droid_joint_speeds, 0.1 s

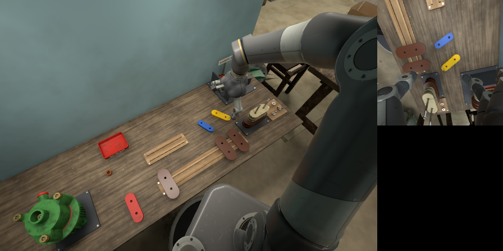R joints -7 30 29 106 -34 57 -15, 514 268 195, 0 0 -100, 71 71 0, 110, tips 0 -68 176, 30 124 157, 0 65 178, -30 123 159. Torso joints 793. Base. Head 29 60. Camera -3 189 845, 44 24 -87, 49 -87 0

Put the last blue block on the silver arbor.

[-0.25, 0.42, 0.05, 0.08, -0.34, -0.41, -0.35, 0.27, 0.000, 0.000, 0.000, 0.000, 0.000, 0.000, 0.000, 0.000, 0.000, 0.000, 0.000, 0.000, 0.000, 0.000, 0.000, 0.00, 0.00, 0.00]
